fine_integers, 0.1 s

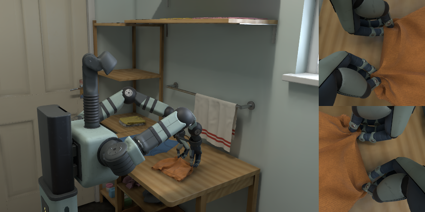R 548 -89 39, -37 -20 -91, 79 44 -42, 0, tips 15 40 102, 19 51 107, 2 42 104, -11 40 102. L 547 16 43, -36 20 -91, -78 47 41, 0, tips 14 -40 101, 18 -51 105, 2 -47 104, -10 -44 102. Base. Camera -437 -1176 726, 56 79 -25, 82 -58 1
54765,-8880,3943,-14513,-24776,5441,0,1457,3973,10206,1936,5083,10681,206,4202,10385,-1077,3955,10191,54671,1612,4299,14126,-25003,-5300,0,1412,-3987,10083,1786,-5147,10510,232,-4689,10362,-1034,-4436,10234,0,0,0

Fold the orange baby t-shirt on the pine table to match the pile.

55228,-8867,3484,-14737,-24756,5742,0,1859,6974,8102,1540,2258,9253,411,3356,9878,-1078,3999,10193,55161,1601,3849,14344,-24884,-5679,0,1786,-6692,8206,1645,-2782,9381,357,-3863,9931,-1035,-4430,10236,3,4,0
